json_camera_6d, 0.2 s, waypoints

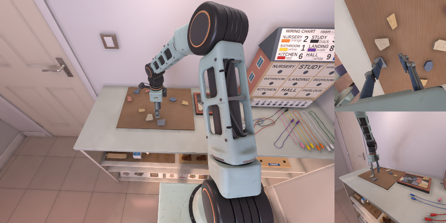R -54 -6 822, 0 63 78, 4 -78 63, 59. Base. Camera 707, 0 -62 -78
{"arm": {"position": [-0.054, -0.006, 0.822], "rotation": [-0.999, -0.035, 0.022, 0.041, -0.777, 0.628], "gripper": 0.059}, "base": [0.000, 0.000, 0.000]}

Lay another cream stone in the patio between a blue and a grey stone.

{"arm": {"position": [-0.095, 0.005, 0.823], "rotation": [-0.993, 0.083, -0.082, -0.116, -0.773, 0.624], "gripper": 0.059}, "base": [0.000, 0.000, 0.000]}
